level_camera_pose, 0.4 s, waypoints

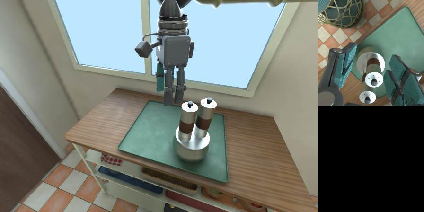R 28 206 325, 0 100 0, -28 0 96, 60. Base. Camera 602, 0 62 78, 100 0 0
R507551331500600500472500596060 B500500500

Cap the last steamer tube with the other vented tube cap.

done
